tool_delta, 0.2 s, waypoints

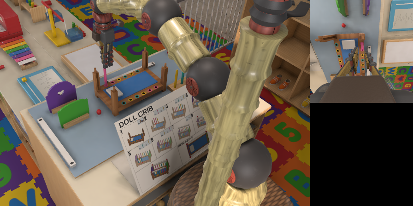R -174 841 1109, 0 100 1, -62 -1 78, 21. Base. Camera 1037, 4 70 71, 100 -5 0

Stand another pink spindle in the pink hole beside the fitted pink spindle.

R392428460501500500509 B501500500
